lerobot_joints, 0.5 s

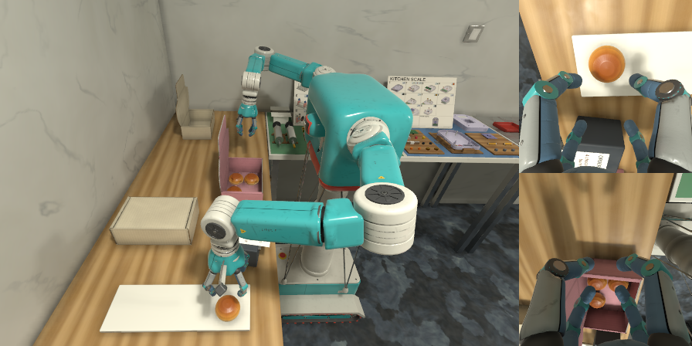R joints 89 58 -75 124 91 -81 -51, 384 -154 167, 10 6 -99, -72 70 -3, 40, tips 0 -27 124, 27 0 123, 0 26 123, -27 0 123. L joints 57 92 -66 97 97 -76 -119, 418 510 102, -1 -1 -100, 73 68 -1, 76, tips 0 45 123, 44 0 123, 0 -45 123, -44 0 123. Torso joints 420. Base. Camera 369 881 692, -4 -81 -59, -100 3 3
{"right_j1.pos": 88.6, "right_j2.pos": 57.7, "right_j3.pos": -75.3, "right_j4.pos": 124.1, "right_j5.pos": 91.4, "right_j6.pos": -80.6, "right_j7.pos": -50.9, "right_grip.pos": 32, "right_thumb_x.pos": 0.0, "right_thumb_y.pos": -27.1, "right_thumb_z.pos": 123.5, "right_index_x.pos": 26.6, "right_index_y.pos": 0.0, "right_index_z.pos": 122.9, "right_middle_x.pos": 0.0, "right_middle_y.pos": 26.4, "right_middle_z.pos": 123.1, "right_ring_x.pos": -27.1, "right_ring_y.pos": 0.0, "right_ring_z.pos": 122.9, "left_j1.pos": 57.2, "left_j2.pos": 91.6, "left_j3.pos": -65.6, "left_j4.pos": 97.0, "left_j5.pos": 97.1, "left_j6.pos": -76.2, "left_j7.pos": -118.5, "left_grip.pos": 60, "left_thumb_x.pos": 0.0, "left_thumb_y.pos": 44.7, "left_thumb_z.pos": 123.0, "left_index_x.pos": 44.3, "left_index_y.pos": 0.0, "left_index_z.pos": 123.4, "left_middle_x.pos": 0.0, "left_middle_y.pos": -44.6, "left_middle_z.pos": 123.2, "left_ring_x.pos": -44.3, "left_ring_y.pos": 0.0, "left_ring_z.pos": 123.4, "t1.pos": 420.4, "forward.pos": 0.0, "left.pos": 0.0, "turn_left.pos": 0.0}

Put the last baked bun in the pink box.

{"right_j1.pos": 88.6, "right_j2.pos": 57.8, "right_j3.pos": -75.3, "right_j4.pos": 124.1, "right_j5.pos": 91.5, "right_j6.pos": -80.6, "right_j7.pos": -50.9, "right_grip.pos": 32, "right_thumb_x.pos": 0.0, "right_thumb_y.pos": -27.1, "right_thumb_z.pos": 123.5, "right_index_x.pos": 26.9, "right_index_y.pos": 0.0, "right_index_z.pos": 123.7, "right_middle_x.pos": 0.0, "right_middle_y.pos": 26.4, "right_middle_z.pos": 123.8, "right_ring_x.pos": -27.5, "right_ring_y.pos": 0.0, "right_ring_z.pos": 123.1, "left_j1.pos": 56.1, "left_j2.pos": 91.7, "left_j3.pos": -65.5, "left_j4.pos": 92.6, "left_j5.pos": 97.8, "left_j6.pos": -75.9, "left_j7.pos": -123.5, "left_grip.pos": 60, "left_thumb_x.pos": 0.0, "left_thumb_y.pos": 45.2, "left_thumb_z.pos": 123.0, "left_index_x.pos": 44.7, "left_index_y.pos": 0.0, "left_index_z.pos": 123.4, "left_middle_x.pos": 0.0, "left_middle_y.pos": -45.0, "left_middle_z.pos": 123.2, "left_ring_x.pos": -44.3, "left_ring_y.pos": 0.0, "left_ring_z.pos": 123.4, "t1.pos": 420.4, "forward.pos": 0.0, "left.pos": 0.0, "turn_left.pos": 0.0}
